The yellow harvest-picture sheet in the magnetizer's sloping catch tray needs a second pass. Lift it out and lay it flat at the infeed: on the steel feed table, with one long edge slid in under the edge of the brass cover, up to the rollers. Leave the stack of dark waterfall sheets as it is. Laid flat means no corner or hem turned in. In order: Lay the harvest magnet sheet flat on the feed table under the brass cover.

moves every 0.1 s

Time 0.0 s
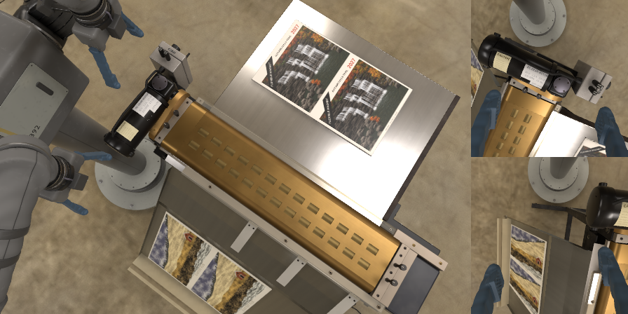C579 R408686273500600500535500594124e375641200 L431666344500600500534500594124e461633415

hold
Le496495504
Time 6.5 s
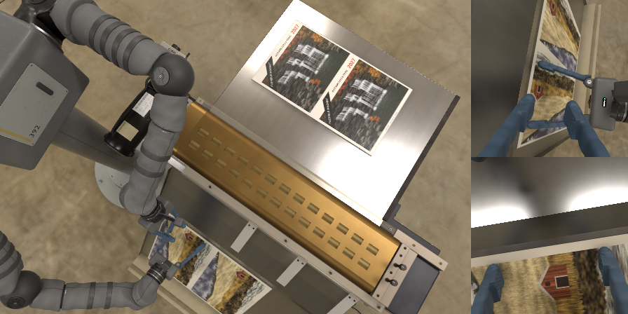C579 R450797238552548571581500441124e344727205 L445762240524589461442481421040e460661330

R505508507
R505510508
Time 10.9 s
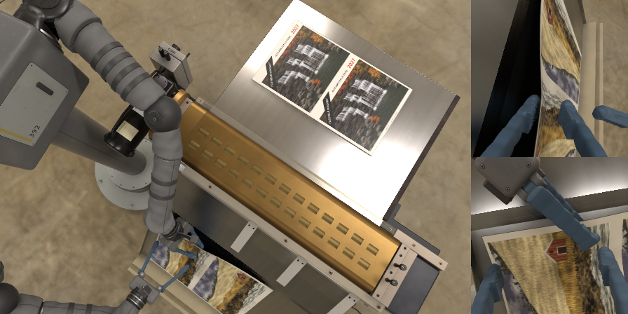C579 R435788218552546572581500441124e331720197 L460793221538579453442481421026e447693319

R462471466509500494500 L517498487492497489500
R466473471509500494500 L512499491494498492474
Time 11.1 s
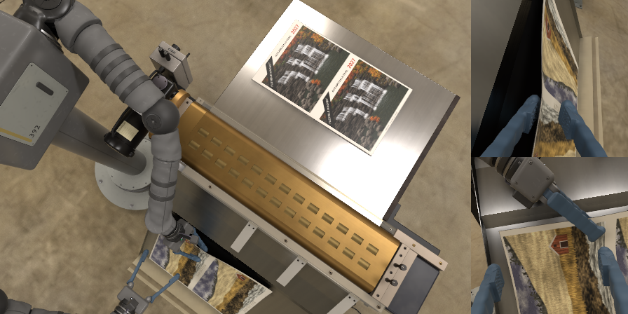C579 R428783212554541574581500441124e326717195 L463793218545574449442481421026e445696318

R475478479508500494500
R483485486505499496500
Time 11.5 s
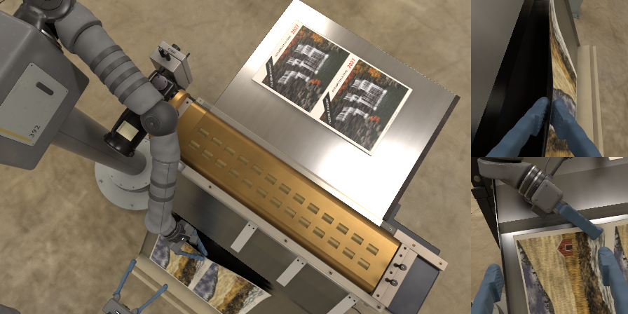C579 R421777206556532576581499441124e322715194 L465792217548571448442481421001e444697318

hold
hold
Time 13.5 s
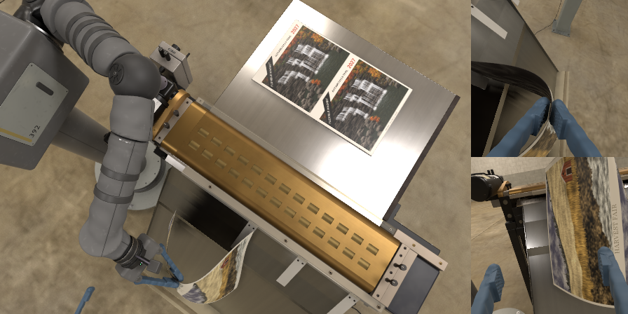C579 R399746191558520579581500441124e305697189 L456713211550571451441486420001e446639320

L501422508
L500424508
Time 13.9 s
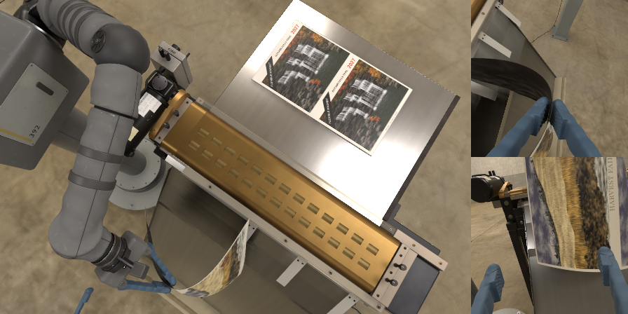C579 R399745191558519579581500441124e305696189 L456683214550572451441487420001e443625326

L501449506501500499500
L501463504
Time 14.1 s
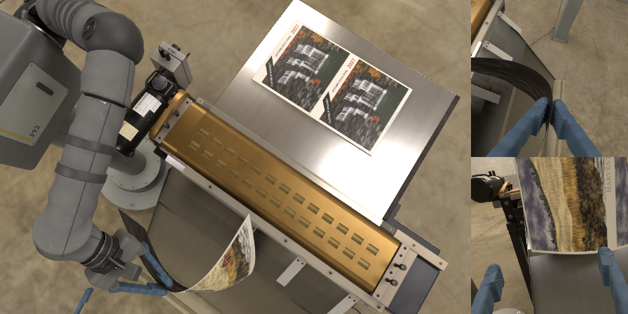C579 R399745191558519579581500441124e305696189 L456674215550572452441487420001e442621328

L500474502
L500486501
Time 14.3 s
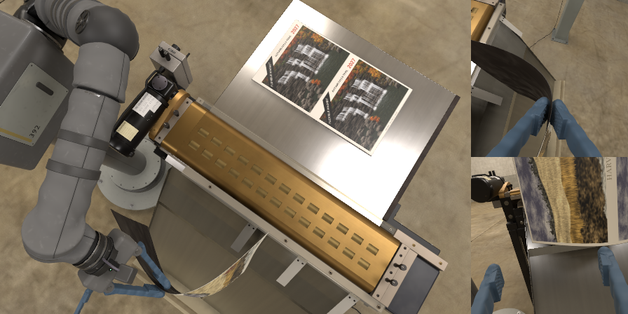C579 R399745191558519579581500441124e305696189 L457669216551572452441488420001e440619329

hold
hold
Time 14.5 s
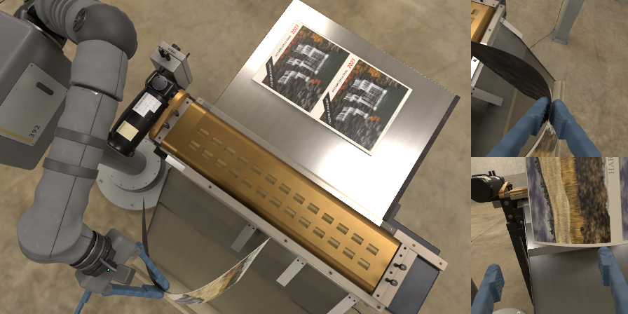C579 R399745191558519579581500441124e305696189 L457667216551572452441488420001e440618329

hold
L501495502
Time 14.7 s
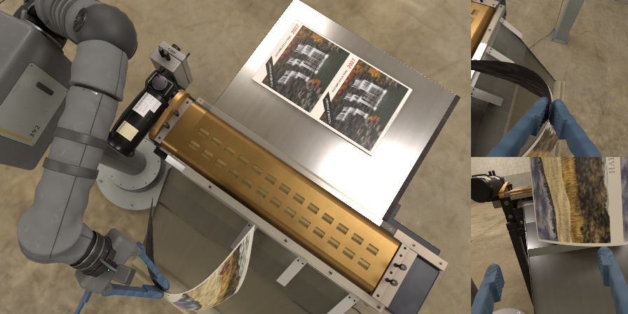C579 R399745191558519579581500441124e305696189 L457667216551572452441488420001e440618329

L502489503
L505480506500500499500
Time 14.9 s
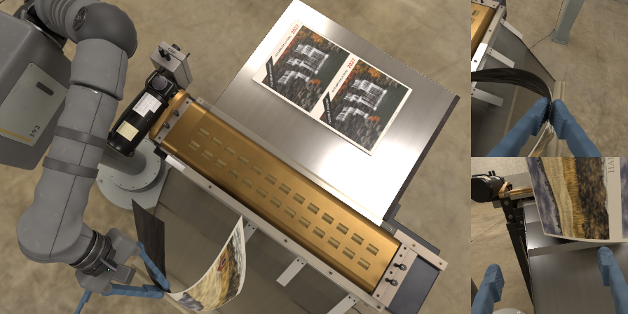C579 R399745191558519579581500441124e305696189 L457666216551572452441488420001e440618330

L507471508
L510461510
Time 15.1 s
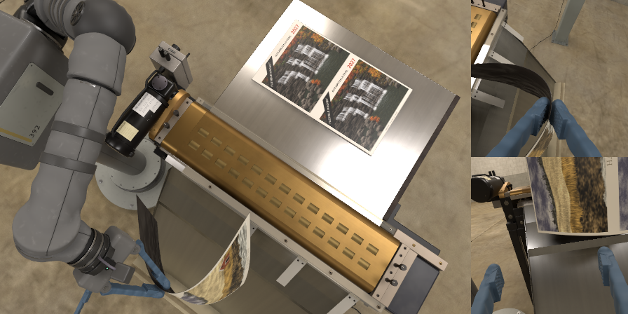C579 R399745191558519579581500441124e305696189 L458662218551571452441488420001e440616331

L512452514501500499500
L516444519501500498500
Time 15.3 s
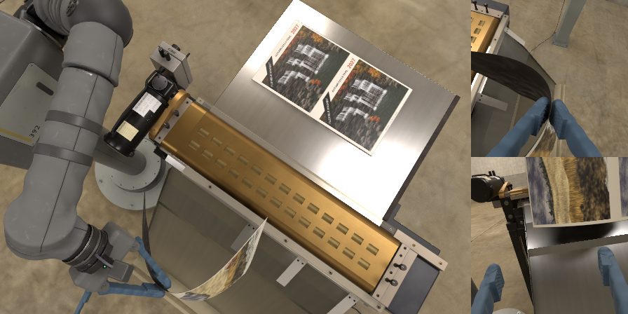C579 R399745191558519579581500441124e305696189 L460654220551571452441489420001e439613333

L519439524
L524436530501499498500
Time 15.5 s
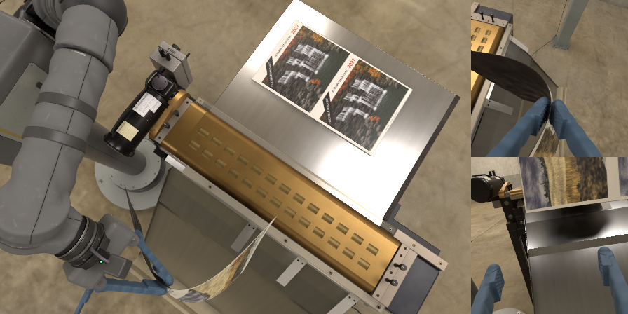C579 R399745191558519579581500441124e305696189 L463644223552571453441490420001e438610336

L527437535
L530443541502499498500
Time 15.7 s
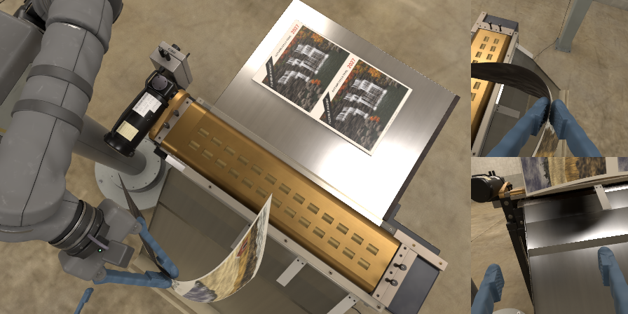C579 R399745191558519579581500441124e305696189 L467635228552571453441490420001e437606341

L534450545
L538460550
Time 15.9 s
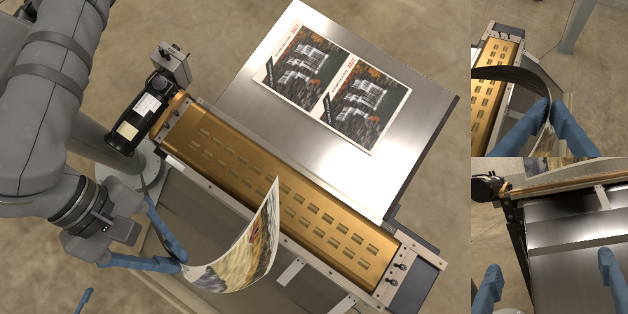C579 R399745191558519579581500441124e305696189 L474623237553571454441492419001e437603346

L541468554501500499500
L543478558
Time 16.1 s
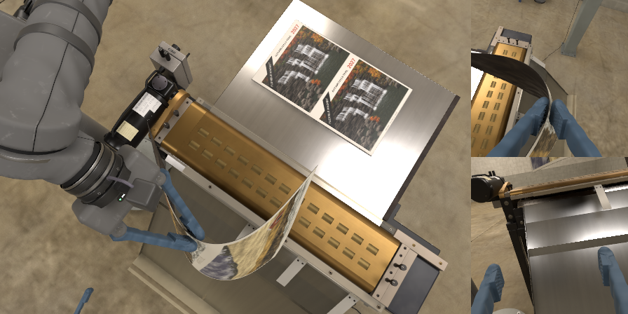C579 R399745191558519579581500441124e305696189 L481617246553571454441492419001e439601353

L544484560
L546490561
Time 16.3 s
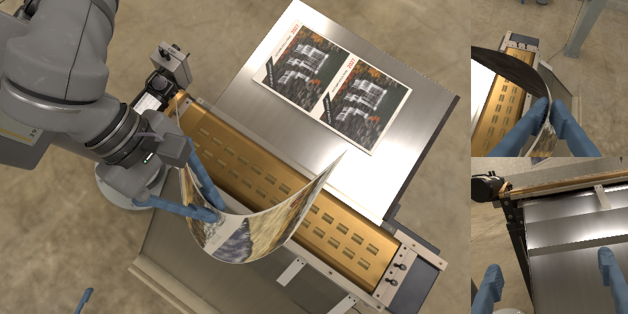C579 R399745191558519579581500441124e305696189 L489614256554571454441493419001e443601362

L547495561
L548498561
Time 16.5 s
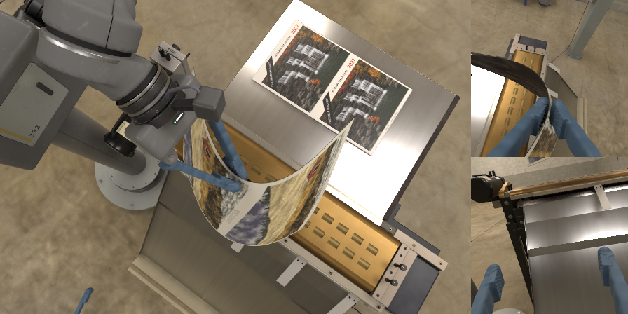C579 R399745191558519579581500441124e305696189 L498613267554571455441493419001e446603370

L548500561501500499500
L548500562
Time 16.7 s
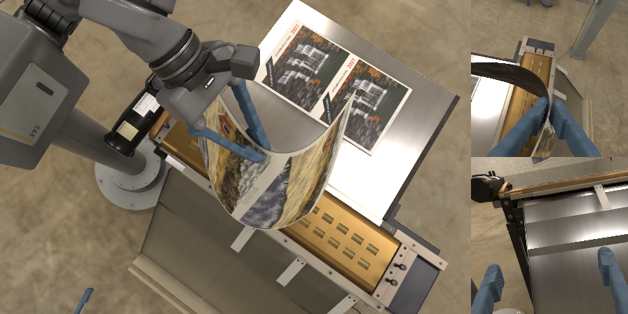C579 R399745191558519579581500441124e305696189 L506613277554571455441493420001e449605378

L548501562
L548501562
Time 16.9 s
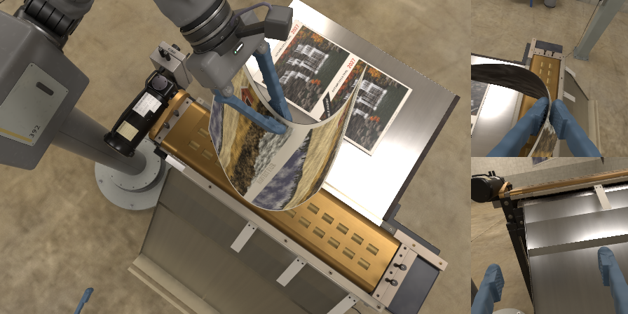C579 R399745191558519579581500441124e305696189 L515613288554571455441494420001e451607385

L547502561
L546506560
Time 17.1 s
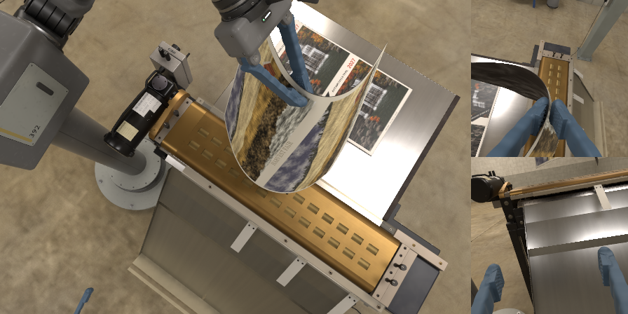C579 R399745191558519579581500441124e305696189 L523614299554571455441494420001e453610391

L544510557
L542517554
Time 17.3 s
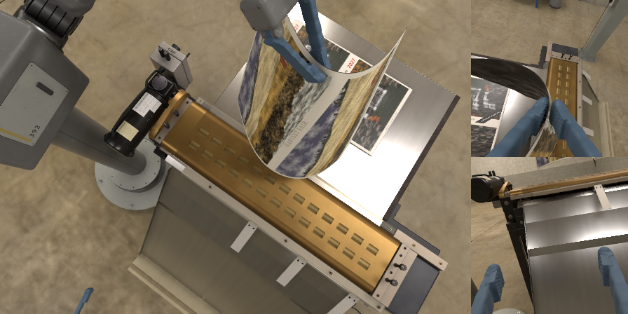C579 R399745191558519579581500441124e305696189 L532616309554571455441494420001e455613396

L539522551
L537529549
